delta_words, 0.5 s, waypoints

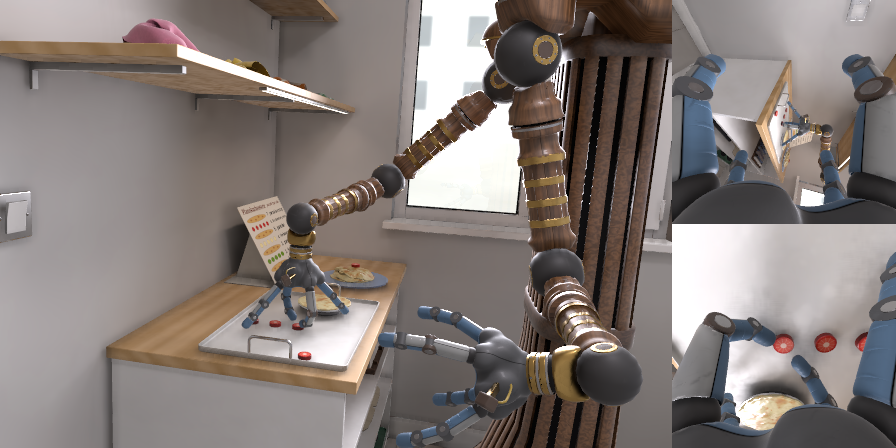R -76 491 1398, 0 100 0, -51 0 86, 39, tips 0 -29 163, 146 0 158, 0 29 163, -146 0 158. L 152 369 842, -83 25 49, -51 -67 -53, 195, tips 0 110 179, 110 0 179, 0 -110 179, -110 0 179. Base. Camera 512, 1 16 99, 100 -5 0

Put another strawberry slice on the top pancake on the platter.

R right 1 down 16 tipaway 0 open 1t500500500i500500500m500500500r500500500 L right 0 tipaway 0m500500500 B500500500
